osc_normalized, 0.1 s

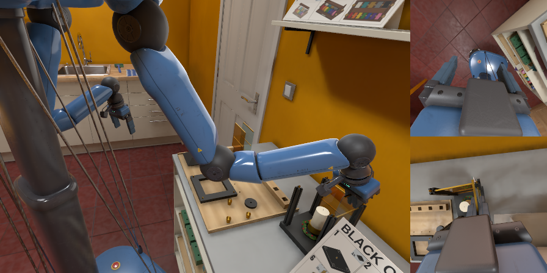R 394 -715 228, 44 -24 -87, -47 -88 0, 7. L 303 239 157, 20 2 -98, 10 -99 0, 94. Base. Camera -258 -640 671, 72 51 -48, 60 -79 6

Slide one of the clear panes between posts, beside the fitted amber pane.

[0.001, -0.001, -0.095, 0.000, 0.000, 0.000, 1.00, 0.000, 0.000, 0.000, 0.000, 0.000, 0.000, -1.00, 0.000, 0.000, 0.000]
